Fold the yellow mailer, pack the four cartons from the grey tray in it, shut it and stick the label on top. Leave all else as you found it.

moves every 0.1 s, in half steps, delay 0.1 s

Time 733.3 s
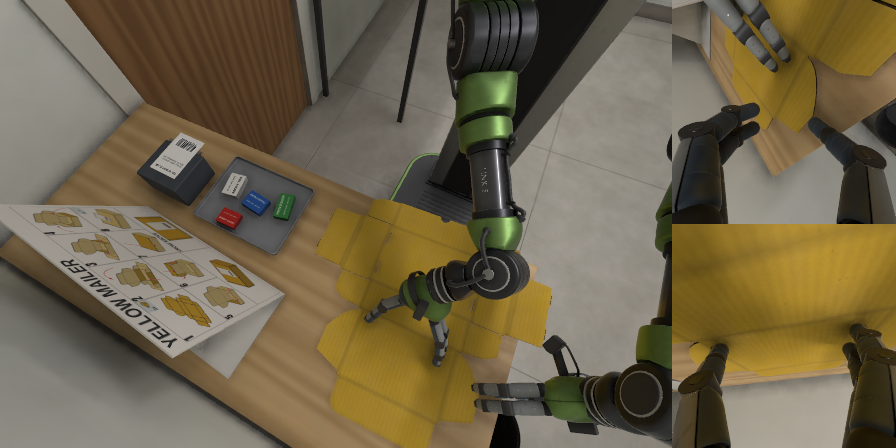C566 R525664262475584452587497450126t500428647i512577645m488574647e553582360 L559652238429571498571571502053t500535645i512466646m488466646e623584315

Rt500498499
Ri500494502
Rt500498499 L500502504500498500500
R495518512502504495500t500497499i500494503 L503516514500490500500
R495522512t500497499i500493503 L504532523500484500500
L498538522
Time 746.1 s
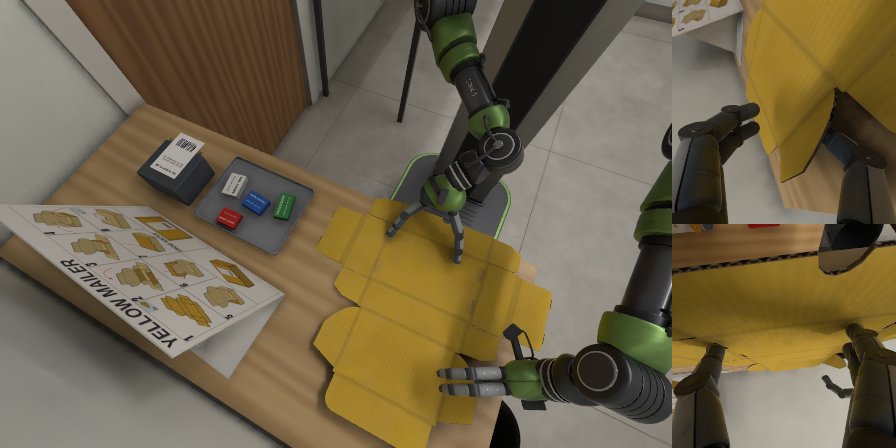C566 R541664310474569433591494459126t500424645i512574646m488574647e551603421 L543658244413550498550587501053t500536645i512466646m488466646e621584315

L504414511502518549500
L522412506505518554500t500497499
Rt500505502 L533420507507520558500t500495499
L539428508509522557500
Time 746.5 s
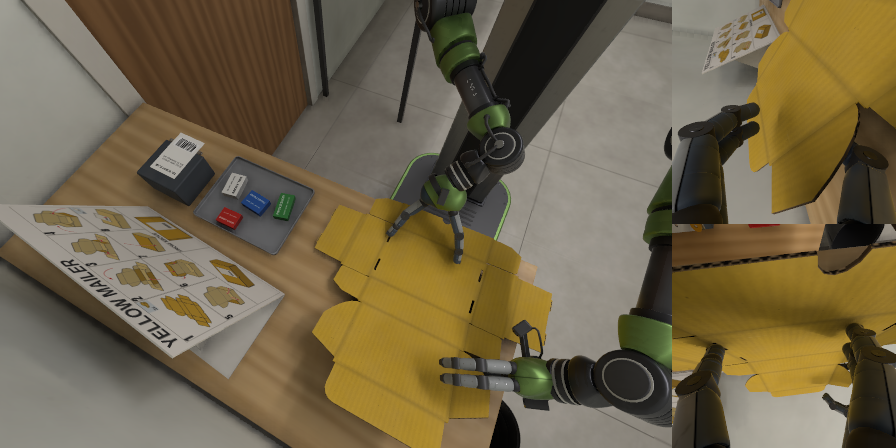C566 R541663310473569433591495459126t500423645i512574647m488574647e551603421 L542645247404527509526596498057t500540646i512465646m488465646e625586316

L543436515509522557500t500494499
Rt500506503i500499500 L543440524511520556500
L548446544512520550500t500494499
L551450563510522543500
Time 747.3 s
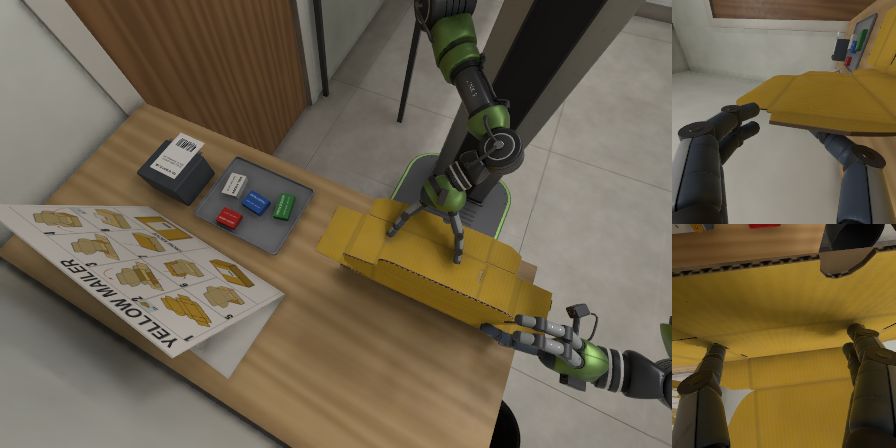C566 R541664310473570433591495458126t500424645i512575646m488574647e551603421 L559625263410473534474596509050t500533645i512465646m488465646e635590320

Ri500497501 L503536576482520460500
Rt500507503 L492548555477514451500t500502500
Ri500496502 L485554536474508448500t500504500
Rt500507503 L482556526471504448500t500504501
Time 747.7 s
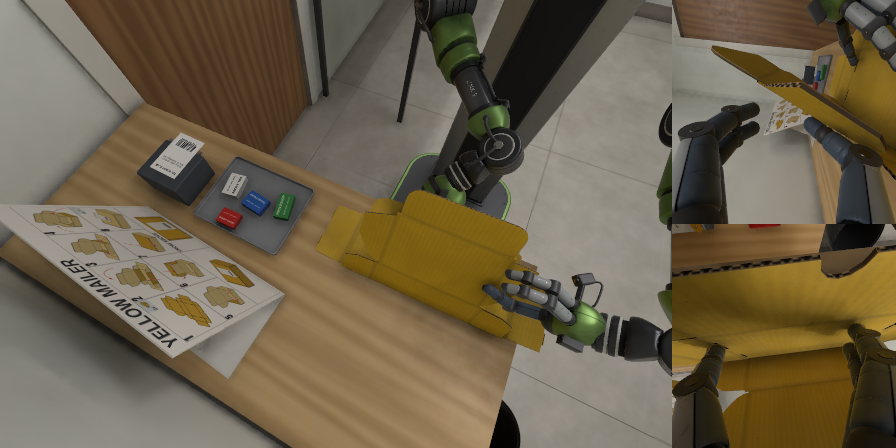C566 R541664310473570433591495458126t500424645i512576645m488574647e551603421 L561631278412497547497600502048t500531645i512465646m488465646e637596332

L481558520472498449500t500505501
Rt500508503i500495502 L481558515475494447500
L483558510483486448500t500504500
L481554504489480451500t500504500
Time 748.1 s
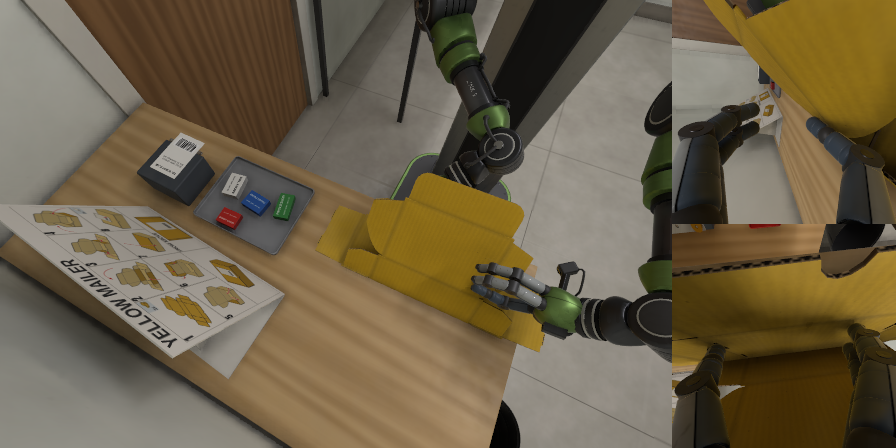C566 R541664310473570433591495458126t500424645i512576646m488574647e551603421 L558642282417533544529594485051t500534646i512465646m488465646e635598338

Ri500494503 L488538502495482466500t500505500
L495516498499492487500t500508501
L497486481503504510500t500512502
Ri500493503 L496462456506512527500t500514502
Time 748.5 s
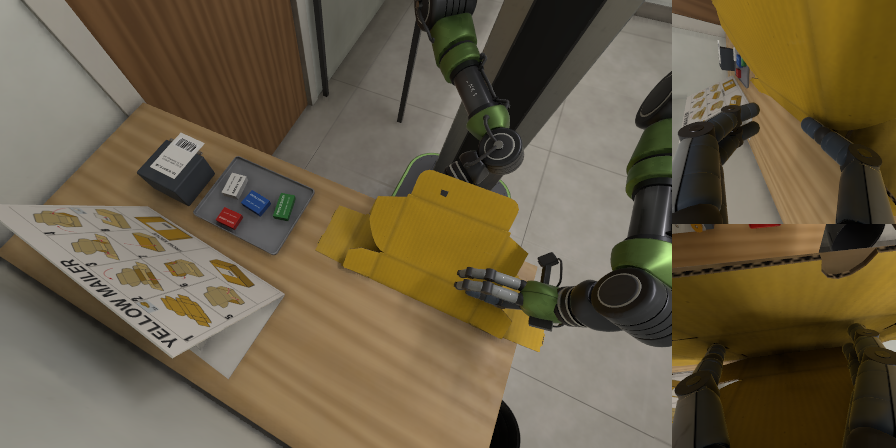C566 R541664310473569433591495459126t500424645i512576646m488574647e551603421 L556648282422553534551585484045t500528644i512465646m488465646e633598340

L492454429508508539500t500513501
L492460408509498545500t500508500
Rt500508504i500492503 L498480398510482538500
L511494393506470524500t500501500
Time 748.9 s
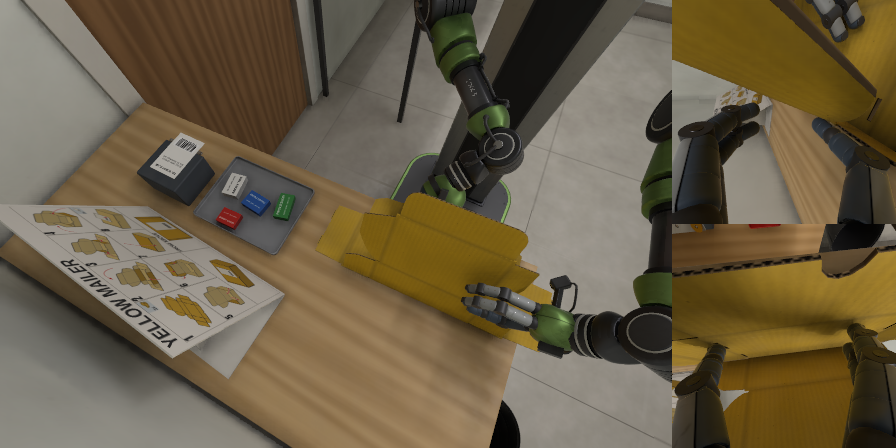C566 R541664310473570433591495459126t500424645i512576646m488574647e551603421 L554642272415535539532594486058t500541646i512465646m488465646e631594330

L541502404507464508500t500496500
Rt500509503i500492502 L570500420509464495500t500494500
L591492438510468485500t500494500
R500516504 L599484452509474479500t500496500
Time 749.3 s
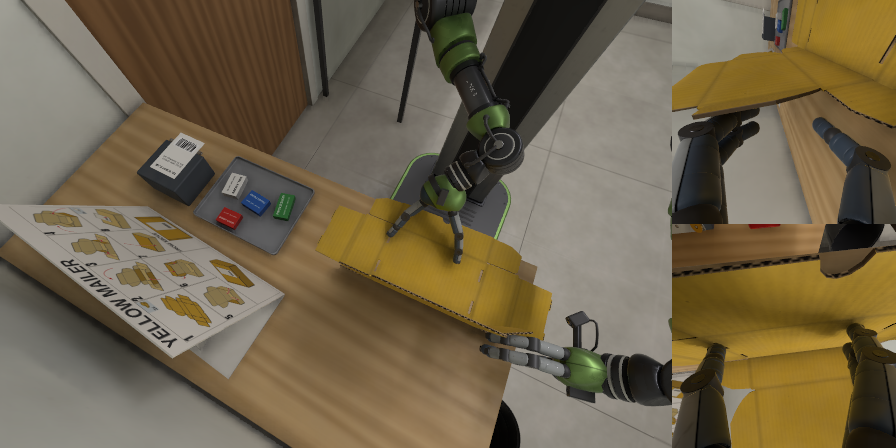C566 R541664310474570433591495459126t500424646i512575646m488574647e551603421 L560641254406526524525597496057t500540646i512465646m488465646e634590321

R500504504503500496500i500491503 L586478486504482470500
R502488503503502496500 L568478524498490464500
R504466503501504497500t500509503 L551480568494498464500
R505448502499504498500 L540484592492502470500
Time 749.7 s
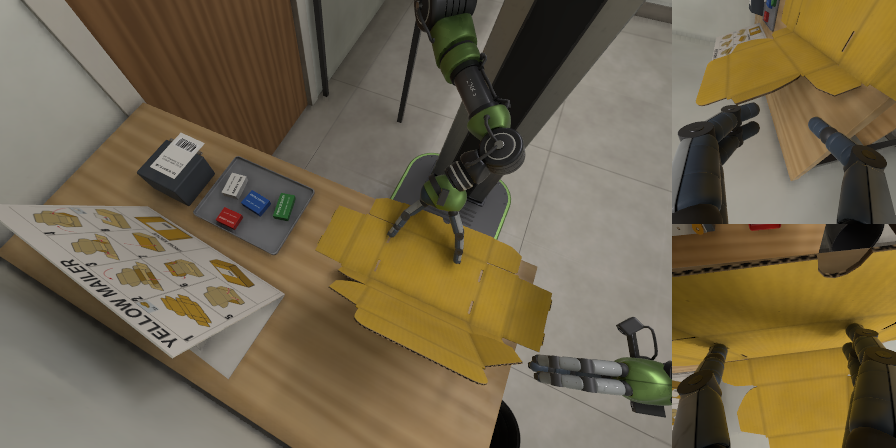C566 R541663310474571434591495458126t500428647i512572647m488574647e551603421 L576638249409541512541591504053t500536646i512465646m488465646e639593326

R504456503t500496499i500503499 L526490575494504481500
R502476503t500493498i500506498 L512496542
Rt500493497i500507498 L502500515499502498500
Rt500496498
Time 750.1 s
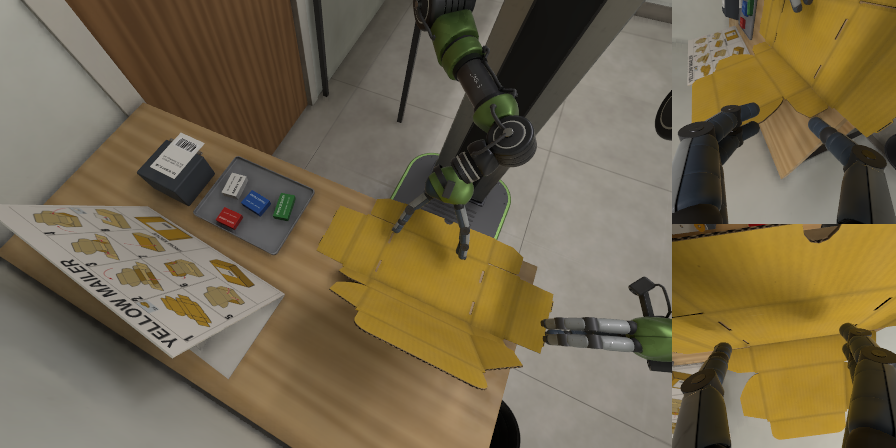C566 R542656311473570434590494457126t500429647i512570648m488574647e551603422 L582636261416553511554584500053t500536646i512465646m488465646e641598338

hold
hold
hold
hold
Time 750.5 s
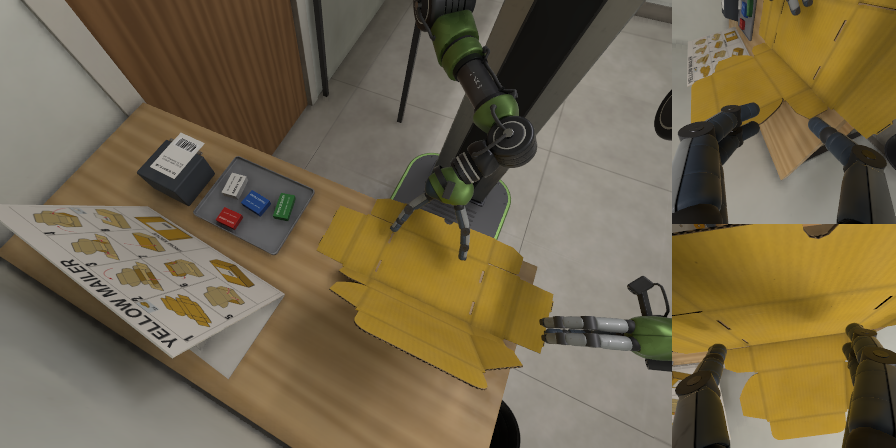C566 R542656310473571435590494457126t500425645i512574647m488574647e551603422 L582637261416553511554584500053t500536646i512465646m488465646e641598338

L500498504
hold
hold
R504488519495516487500t500504500i500496500m500496500 L486502524497506495500
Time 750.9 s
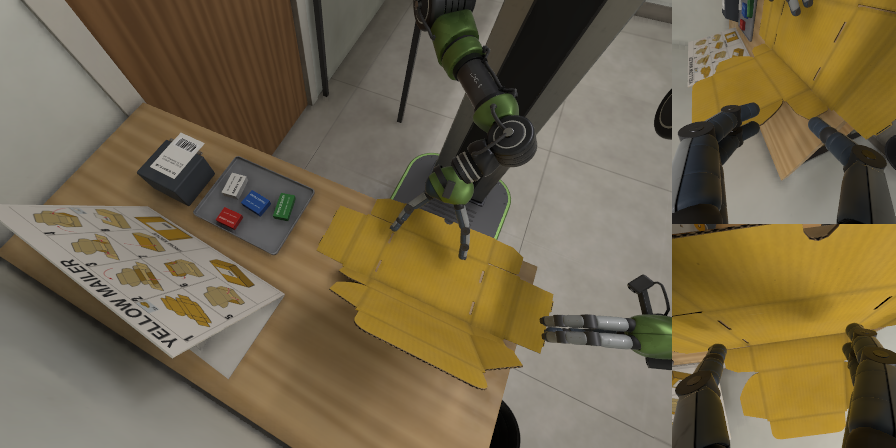C566 R542656310473571434590494457126t500425645i512574647m488574647e551603422 L582637261416553511554584500053t500536646i512465646m488465646e641598339

R507476537488534475500t500512500i500488500m500488500 L470506544493514492500
R509468550484544468500t500512500 L457508558491516489500
R508468551483546466500t500511499i500489499m500489499 L452510558491516489500
R506474547484546463500t500511500i500490500m500489500 L446510555491514489500
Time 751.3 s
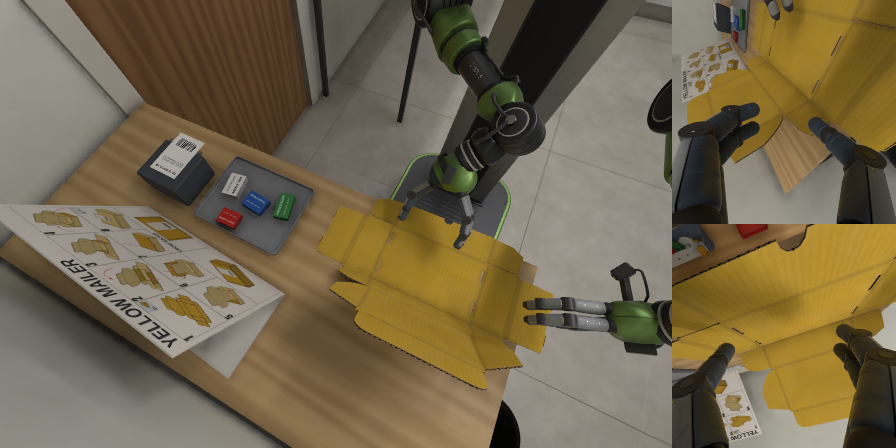C566 R543652316470570435578478441109t500437646i512563647m488562647e550602425 L576638269420558515557582493053t500536646i512465646m488465646e640599342

R505480543484546463500t500512500i500489500m500489500 L442514553492514490500
R506486540484544463500t500512500i500488500m500488500 L437514547494510490500
R505492538484544463500t500512500i500489500m500489500 L432516542496508489500
R505496534483544461500t500512500i500489500m500488500 L425514542496506489500
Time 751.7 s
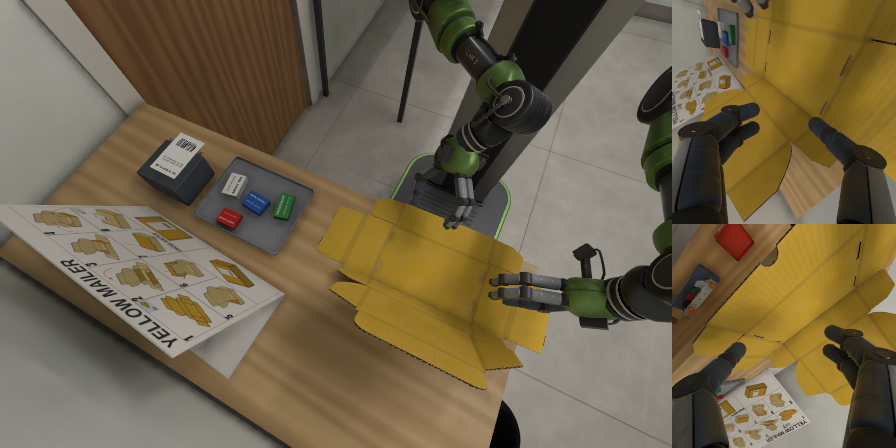C566 R544649324468570436551456426083t500450646i512550647m488549647e549602429 L566641278425564519562577485053t500536646i512465646m488465646e638600346

R503500530483544461500t500512500i500488500m500488500 L421512539497504490500
R504502528481542462500t500501500i500494500m500495500 L418512538497502490500
R505502525481542462500t500509498i500493499m500493499 L418512538498502492500
R505504525481542462500t500503500i500497500m500497500 L418514538498502492500
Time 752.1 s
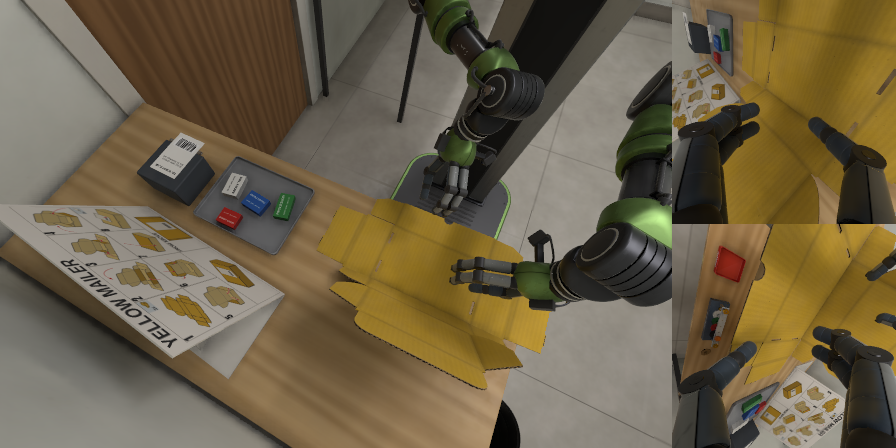C566 R545649329468571437517439422062t500460646i512539647m488539647e548601434 L552644284430569519567572482053t500536646i512465646m488465646e633599345

R505504522480542461500t500509499i500494499m500494499 L420516538498502492500
R504508523480542461500t500520495i500483497m500484497 L420526538498502492500
R501516522480538463500t500505500i500496500m500496500 L424534536498502492500
R494536515485528474500t500495501i500502501m500503501 L444546527
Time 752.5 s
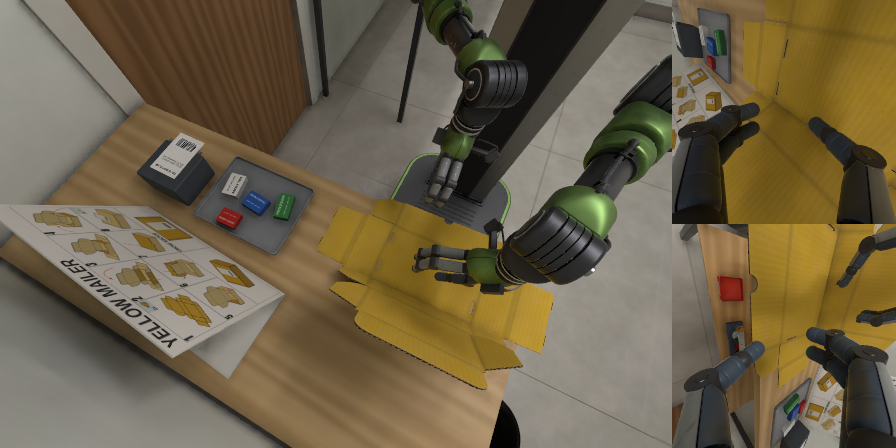C566 R545650333468571437481430431037t500474643i512529645m488528645e548600441 L537648291434573519570568480053t500536646i512465646m488465646e625597343

R491550505492516486500t500488503 L469552515498500497500
R493542499 L491538505
L501518502
hold
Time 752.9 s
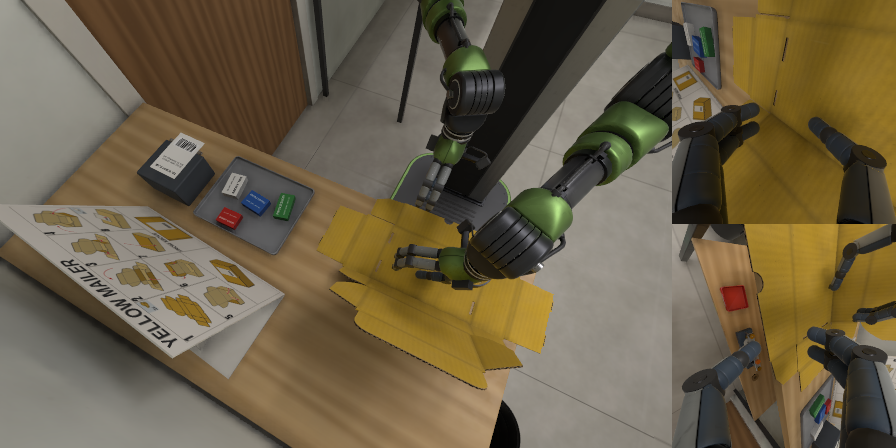C566 R544657334468571437468429437052t500465645i512534647m488534647e549599444 L531656293436575519572567479053t500536646i512465646m488465646e620595342

hold
hold
hold
hold
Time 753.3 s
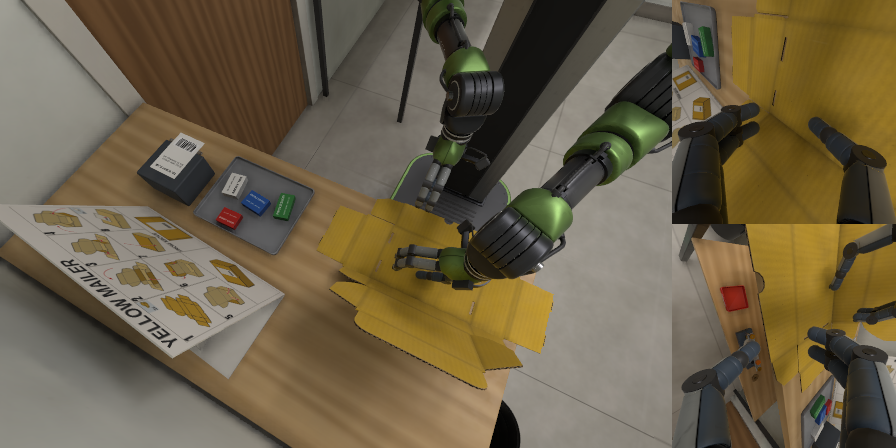C566 R544658334468571437468429437052t500465646i512534647m488534647e550599444 L531656294436575519572567479053t500536646i512465646m488465646e620595342

R502500499 L502500499
R503500498 L503500496
hold
hold
hold
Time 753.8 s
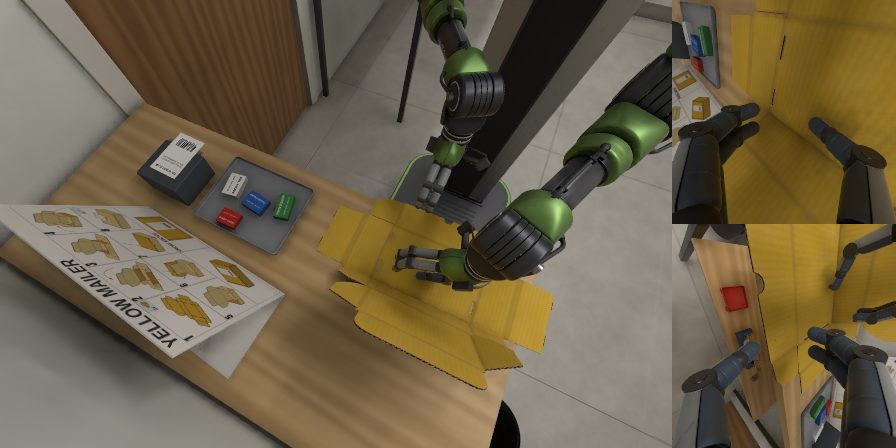C566 R544658334468571437468429437052t500465646i512534647m488534647e549599444 L531656293436575519572567479053t500536646i512465646m488465646e620595342

R499516498 L501510502
R497532495 L501522502
R495538487 L501530502
R490528478 L503526501
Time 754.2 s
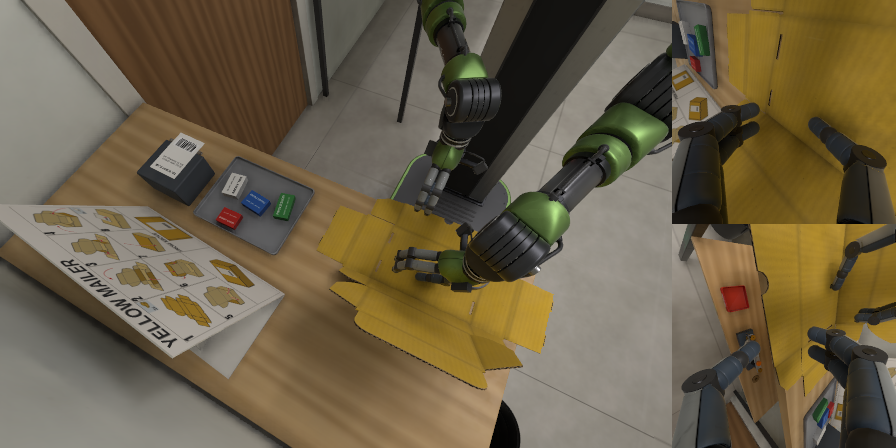C566 R544661333468571437468429437052t500465646i512534647m488534647e550600443 L531658293436575519572567479052t500535645i512465646m488465646e620595342

R487518473 L503522501
R485506469 L499520503t500506501
R487486477 Lt500509502
R490466483 Lt500512503
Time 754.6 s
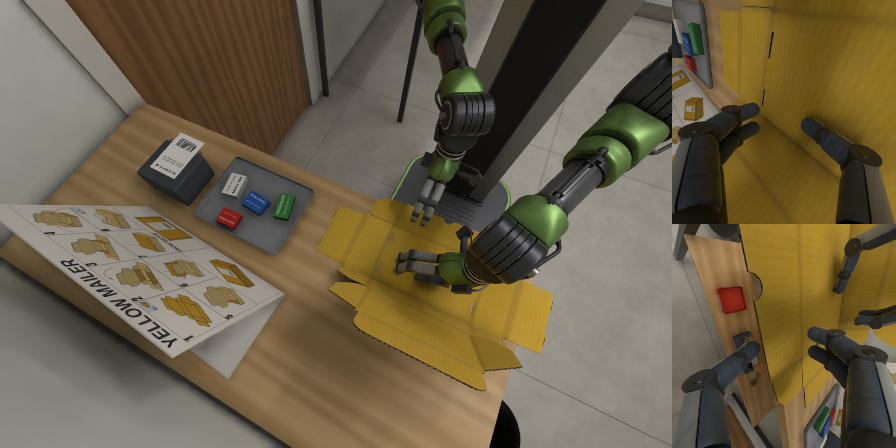C566 R542664328468571437468429437052t500465646i512534647m488534647e551601438 L532660293436575518572566479044t500527643i512465646m488465646e620595341

R489444483 Lt500514503
R483430473497500502500 Lt500516503
R468428458490500503500t500503500 Lt500519503
R451436445485500506500t500506499 Lt500520503
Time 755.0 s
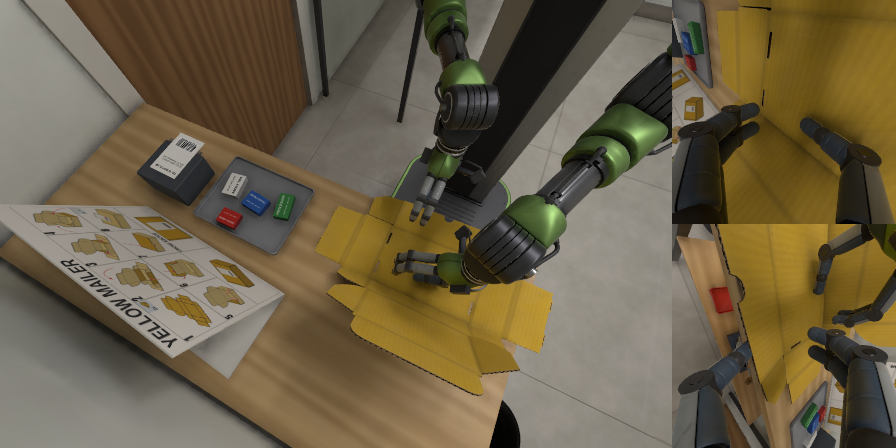C566 R539655325468570436469429437058t500459646i512534647m488534647e551601436 L531660292436575518572566479044t500526643i512465646m488465646e619595341

R440460437488500507500t500508499 Lt500522503
R435484437t500510499 Lt500523503
R440506442498500501500t500510499 Lt500525502
R447520450502502499500t500509500 Lt500526502
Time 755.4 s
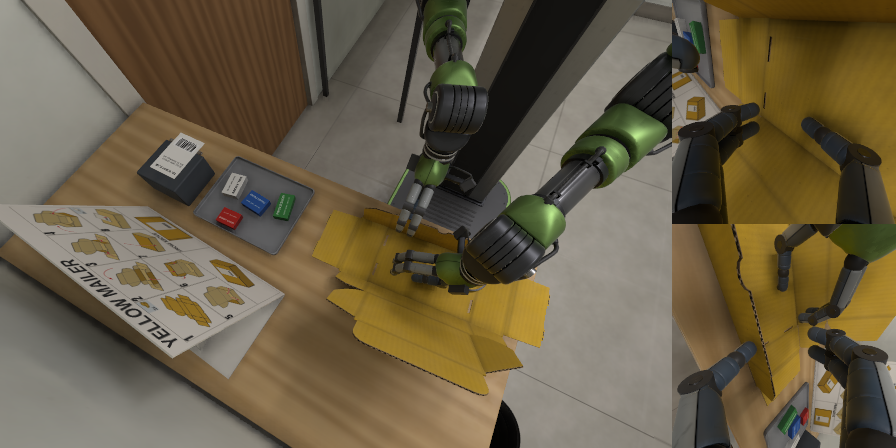C566 R529649315467566432471425441055t500462645i512534647m488534647e552602429 L530660292436574518571567478046t500528644i512465646m488465646e619595341

R463518466t500508500 Lt500527501
R480510481 Lt500528501
R493504492501500502500 Lt500529501
R501500497 Lt500530501
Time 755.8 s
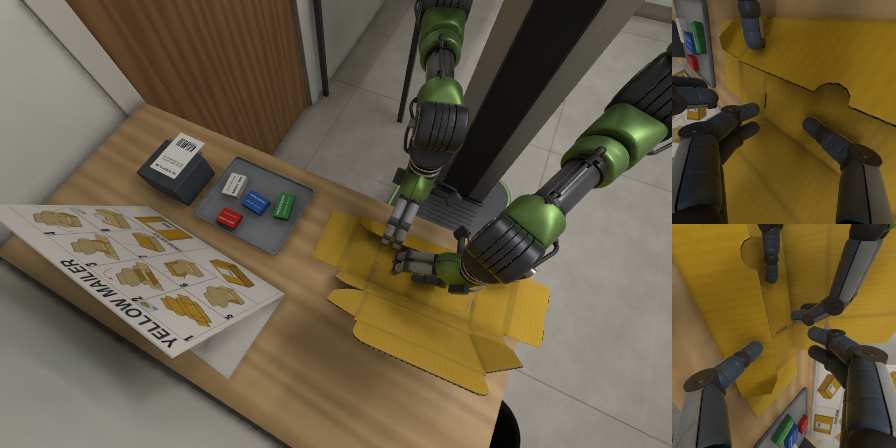C566 R524651310467567434469426440049t500468645i512534647m488534647e552603421 L530660292435574518571567478047t500529645i512465646m488465646e619595341

R521486513495500503500t500501500 Lt500531500
R544476533491500505500 Lt500532500
R560480554495500503500t500499500 Lt500533500
R561492564500500500500t500498501 Lt500534499
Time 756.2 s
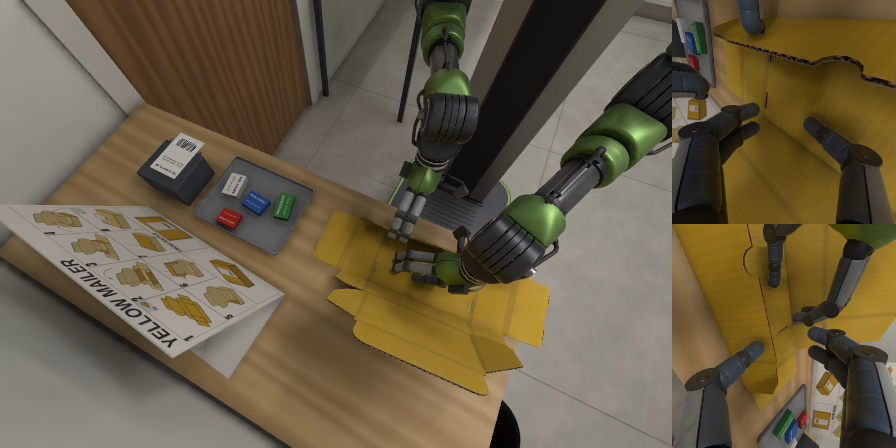C566 R528649313466565432471424442048t500469645i512534647m488534647e552602424 L530659292436574518571567478048t500530645i512465646m488465646e619595341

R552488560505500497500t500497501 L507510508t500534499
R542476547510500494500t500497500 L501500511t500535498
R528460530512500493500t500497500 L493482516t500534498
R520454519510500494500 L485470518
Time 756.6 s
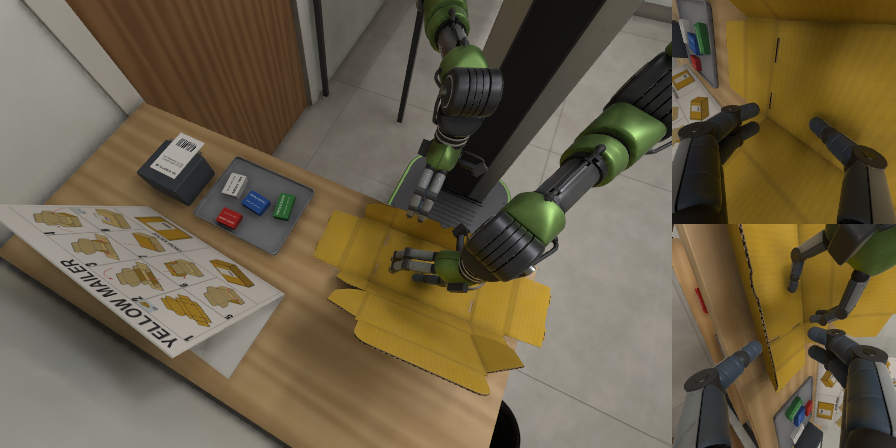C566 R537646323467569435469427439051t500466646i512534647m488534647e552601434 L529657293436574518571567479057t500540646i512465646m488465646e619595341

R509464509507498496500 L487476514t500523498
Lt500511499
Lt500501500
Lt500493501
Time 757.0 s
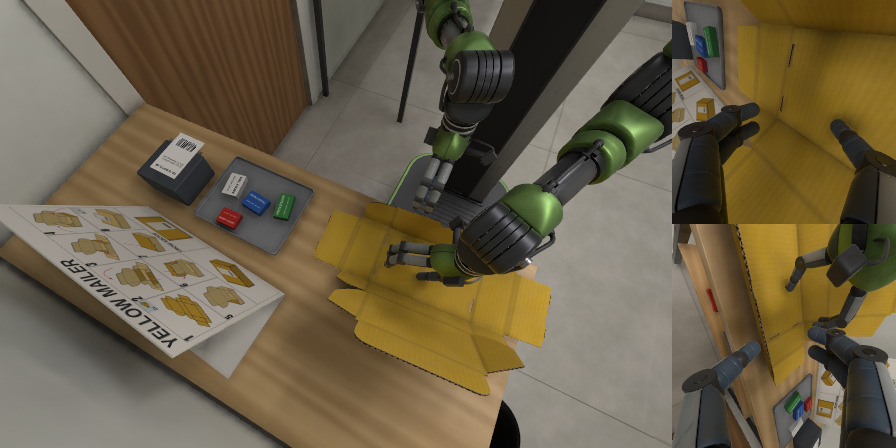C566 R539640325470572438468431436052t500465646i512534647m488534647e552602434 L527654295436575518572566479079t500561645i512465646m488465646e618595342

L502498503t500488501
Lt500481501
Lt500481500
Lt500486500
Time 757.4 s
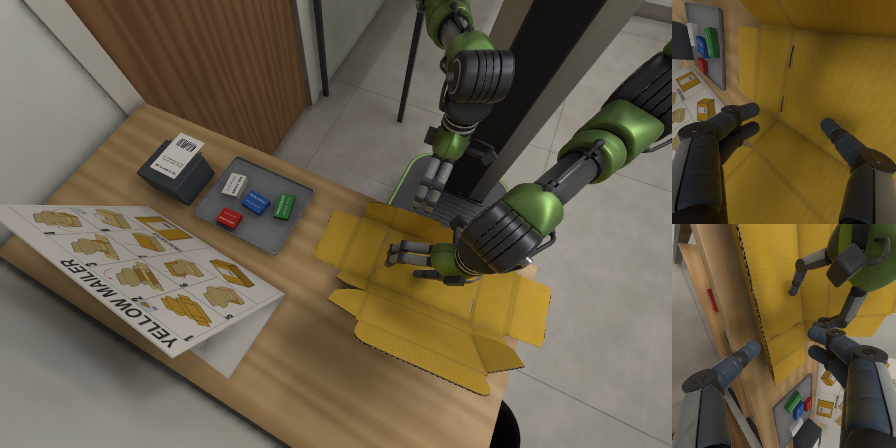C566 R539640325470572438468431436052t500465646i512534647m488534647e552602434 L527654295436575519572567479064t500547646i512465646m488465646e618595342

hold
Ri500501500 L503500501t500499500i500497501m500497501
R498500497502492512500t500491500i500509500m500509500 L523490496501498502500t500509500i500489501m500489501
R493500488507478528500t500487500i500514500m500513500 L558474489501496506500t500518499i500481500m500481500
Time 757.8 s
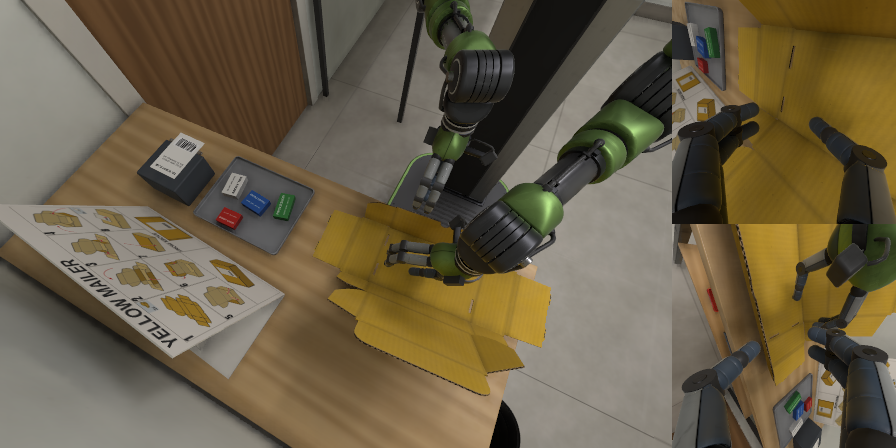C566 R538640325469572438468430436053t500464646i512534647m488534647e552602434 L527654295436575519572567479056t500537646i512464647m488464647e618595342

R488500479511464540500i500512500 L584462483502492508500t500517500
R485500474512458546500 L595460482502492508500
R486500471514454545500 L591464483502492508500t500504500
R485502469514454545500 L588470485502494508500
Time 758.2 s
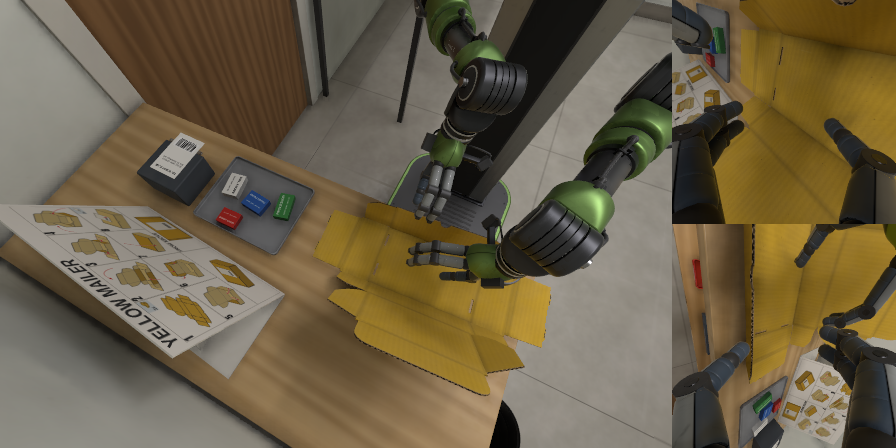C566 R536640321466568435500431428077t500452646i512547647m488547647e551602431 L541647292432572516570570483090t500555646i512447646m488447646e627598346

R484502468517454543500 L578476489502494508500
R484502468516452541500 L572480490501496506500
R483504466520452539500 L562486493501496506500
R485504465520450537500 L553492496
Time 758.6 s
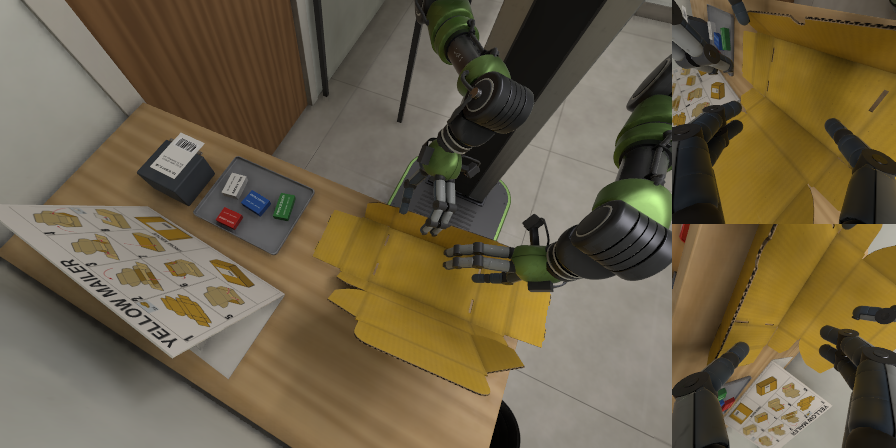C566 R533641315469566432539444427078t500452646i512547647m488547647e551602426 L555643289428568515567573486091t500555646i512446646m488446646e636601351

R487506464524450535500 L541500500500498504500
R487508464525450532500 L530506501500500504500
R488512461526450531500 L523510503
R488516461528450530500 L521512504502500503500
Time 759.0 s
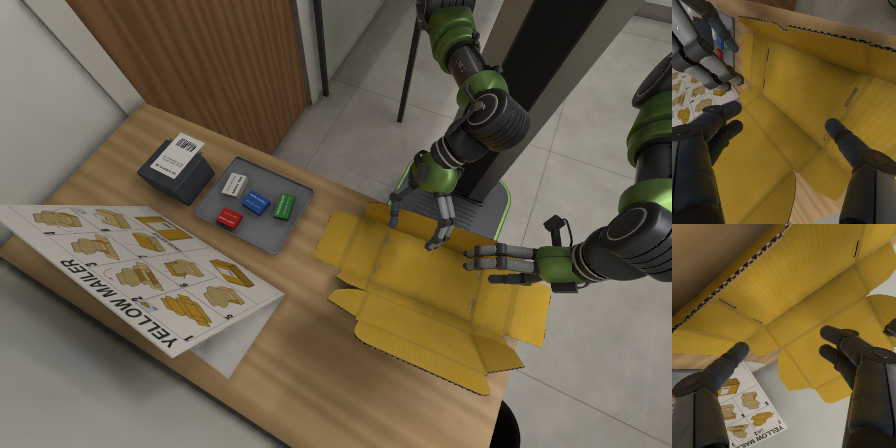C566 R531643308476571434571466438078t500452646i512547647m488547647e551603421 L562643289426566514565575487091t500555646i512446646m488446646e640602354

R490528462527454528500 L530518504
R493546467524460526500 L544526501501500502500
R496568477517470518500 L551530497
R499584489 L552530494
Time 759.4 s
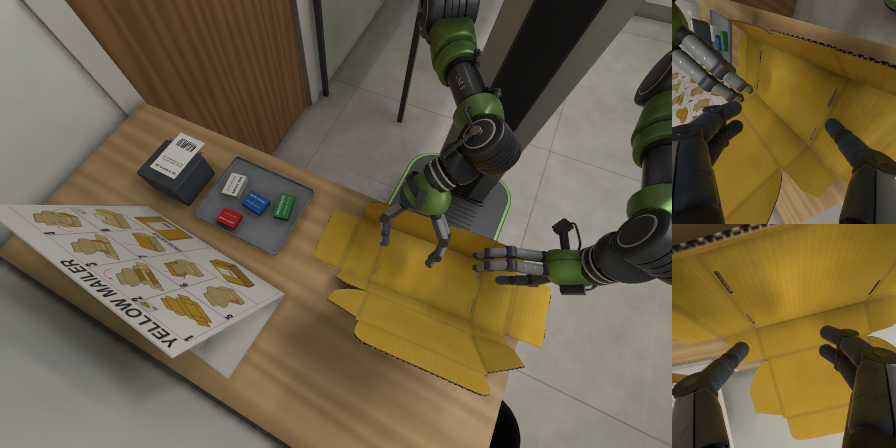C566 R529649301481578440589488457078t500452646i512547647m488547647e552602414 L568647289425565515564576488091t500555646i512446646m488446646e642602357

R500586500 L539522496
R500572504
R501548502 L507504501
R501524502
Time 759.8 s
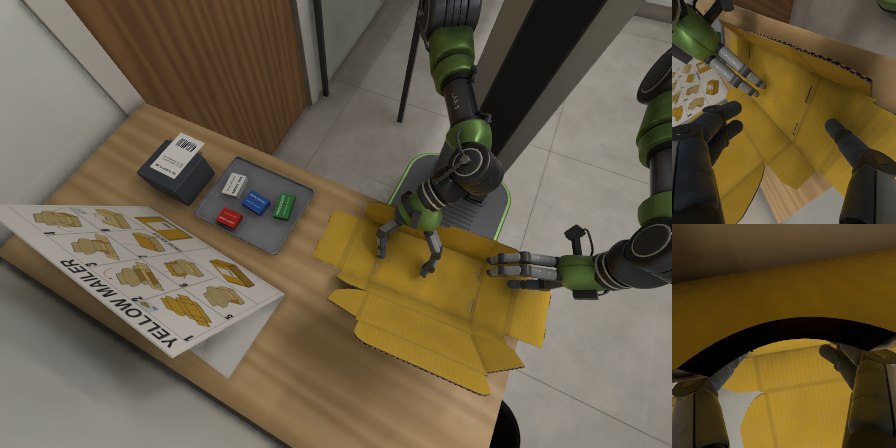C566 R529663300481578441592492461078t500452645i512547647m488547647e552602411 L575651288425565515563576488092t500555646i512446646m488446646e644602359

hold
hold
Ri500501500
hold
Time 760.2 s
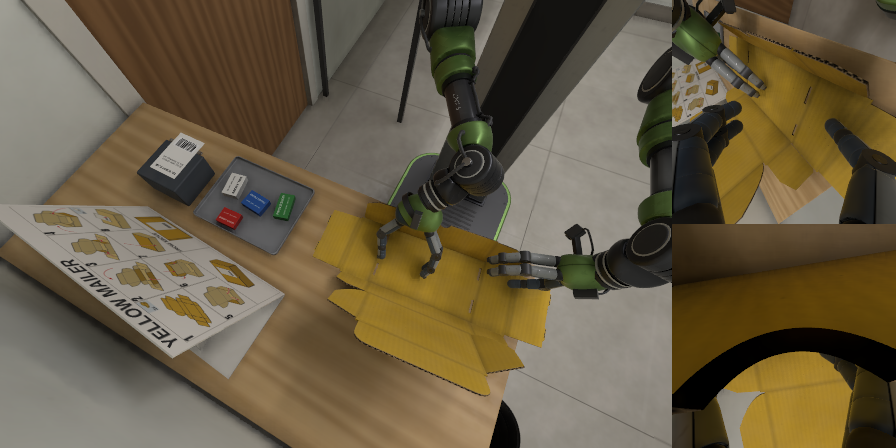C566 R529663300480578440592493460079t500451645i512547646m488547647e552602411 L575651288425565515563576488092t500555646i512446646m488446646e644602359

hold
Rt500500501
Ri500501501 L497498499
hold
hold
Ri500502501 L497500499
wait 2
R508520502502506495500 L506500490500506500500
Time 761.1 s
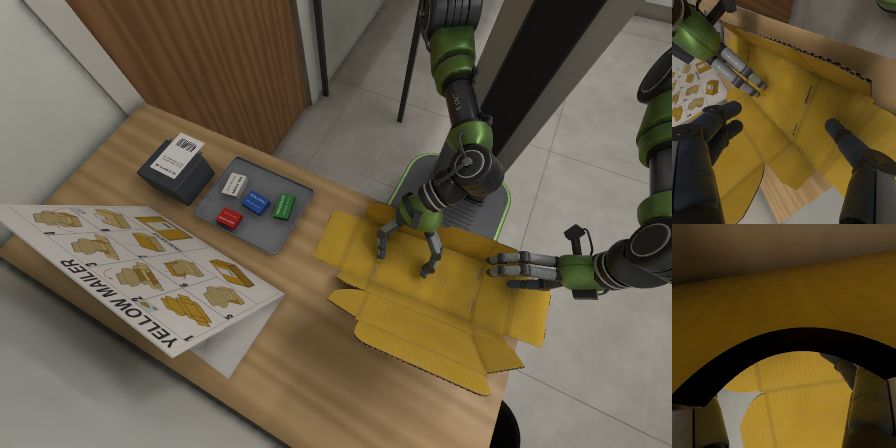C566 R529663300480578440592493460079t500451645i512547647m488547647e552602411 L574651288425565515564576488092t500555646i512446646m488446646e644602358

R519520501502512495500 L512500480500512500500
R528520501502516495500 L517500470500516500500
R530520504502516495500t500502501i500501500 L517500470500516500500
R524518505t500508500i500498500m500496500 L513498479
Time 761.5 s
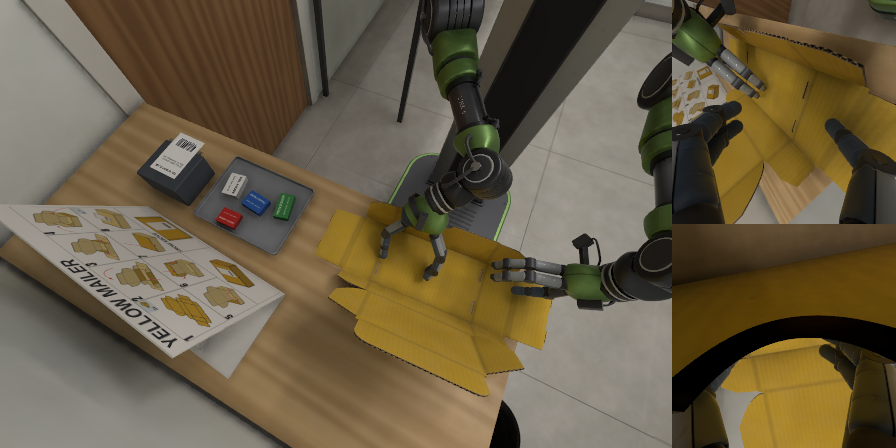C566 R531663299477578441589493455083t500446645i512546647m488547647e552602408 L576651284426565520562576483092t500555646i512446646m488446646e643602355

Rt500515500i500494500m500492500
R508518507502504495500t500522499i500490500m500487499
Rm500490500
Rt500518500i500492500m500497500
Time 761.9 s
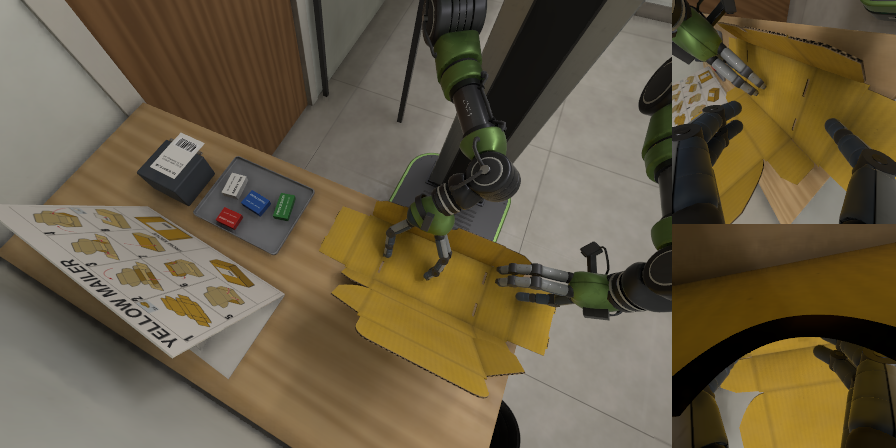C566 R533663299475578442587492452074t500450645i512545646m488538646e553602407 L578651282427565522562576481092t500555646i512446646m488446646e642602352

Rt500506500i500496500m500504500
Rt500499501i500499501m500507501
R498520508503498496500t500496501i500501501m500507501 L508500502502498499500
R491524512503494496500t500495501i500502501m500506500 L528502505504492500500
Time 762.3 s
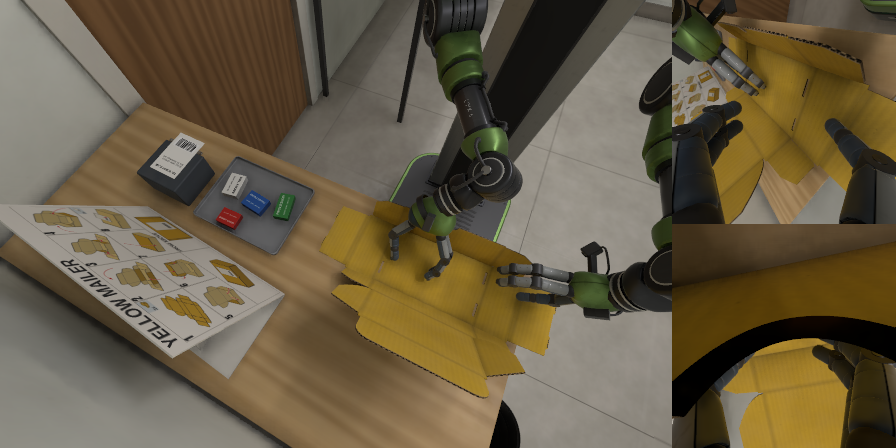C566 R534663299475578442587492451065t500460645i512543646m488540647e553602407 L578651282427565522562576481092t500555646i512446646m488446646e642602352

R488526511503492498500 L548504517510486497500
R488528511t500493501i500502500m500503500 L560506533514482497500
Rm500502500 L557508553516484496500
R491528509503496498500t500491501 L545506569516490496500
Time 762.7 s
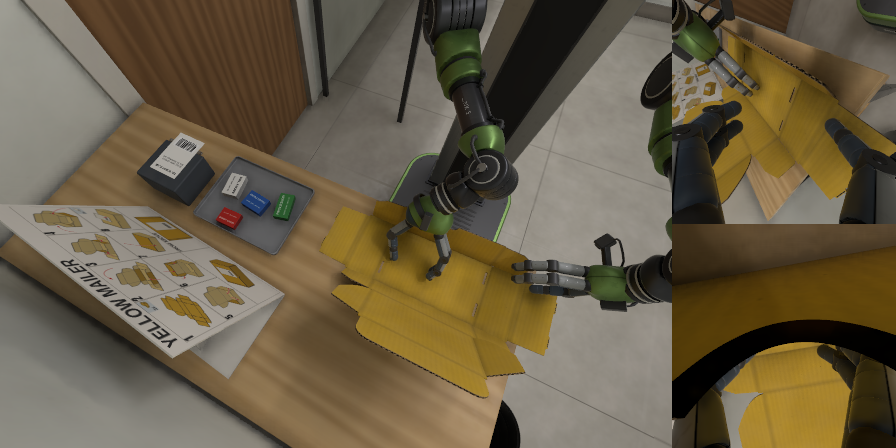C566 R533663299477578441588492454067t500462645i512546646m488545647e553602408 L587651286426564520564576491092t500555646i512446646m488446646e645602356

Rm500501500 L519506567511496496500
L485508552507502496500
Ri500500501 L460510531503504498500
Rt500490501 L446510518502506499500
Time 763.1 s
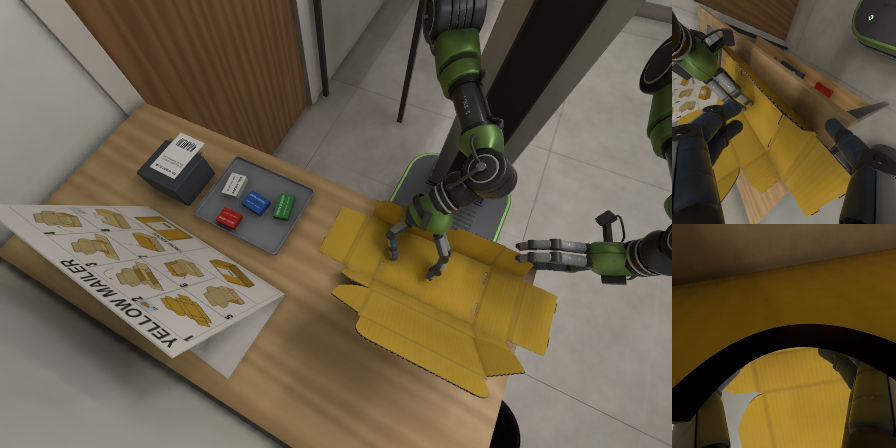C566 R533663299477577441589492455067t500463644i512547646m488546647e553602408 L589652297427565522566575498092t500555646i512446646m488446646e648603366

L447502495501502502500
Rm500501500 L450486464501498506500
L444476444502496508500
L429472439502500508500
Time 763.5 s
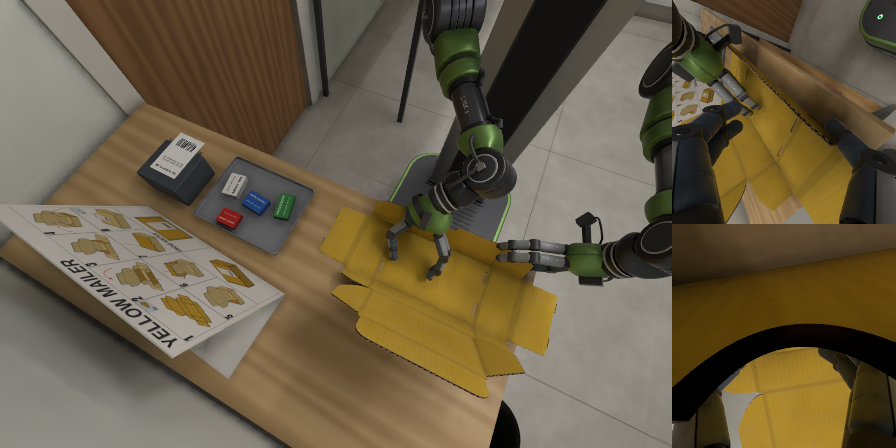C566 R533663299477577441589491455067t500463644i512547646m488546647e553602408 L580652295426563523564577498092t500555646i512446646m488446646e646603362

L412478462502508508500
L401488495501514506500
L407502526502516503500
L422514550501516502500
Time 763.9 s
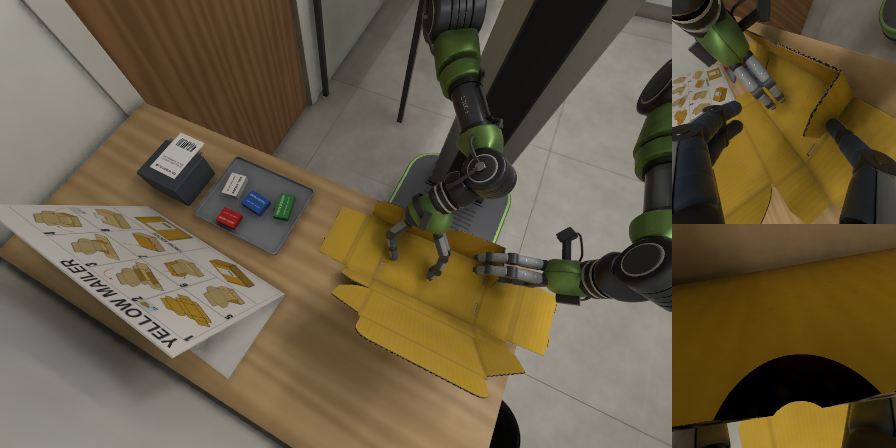C566 R533663299477578441589491455067t500463644i512547646m488547647e553602408 L565648290425559528561579496093t500556645i512446646m488446646e640601351

L446522560500516500500
L470526558500514500500
L488520544500510500500t500499500
L496512525t500499500
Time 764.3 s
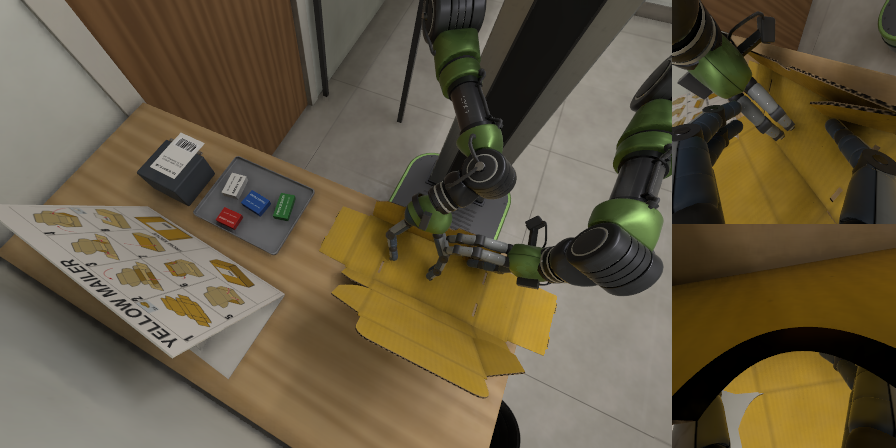C566 R533663299477578441589491455067t500463644i512547646m488547647e553602408 L557652300428559535560579490092t500556646i512446646m488446646e637601351

L491496491495502503500
L480484456484500509500t500499500
L481480421471502509500
L497490403459508509500
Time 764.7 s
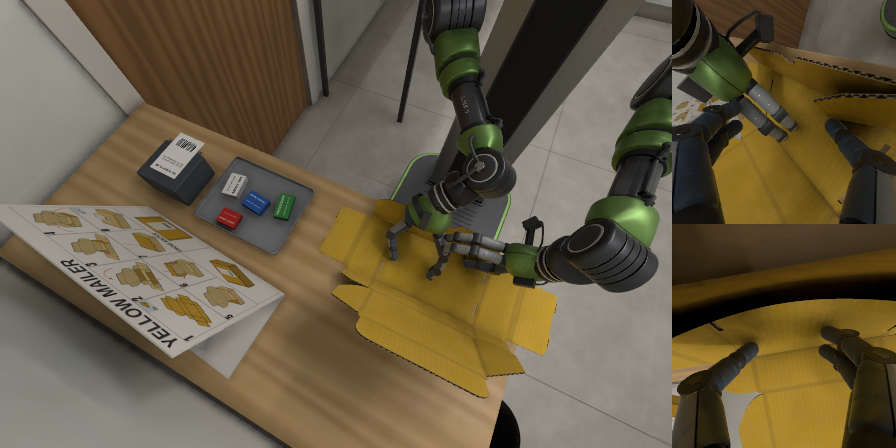C566 R533663299477577441589491455067t500463644i512547647m488547647e552602408 L555651297426559533557580484091t500555645i512446646m488446646e637601351

L529502404457512505500
L562506418463510503500t500501500
L584506428473504501500
L590506432484500500500
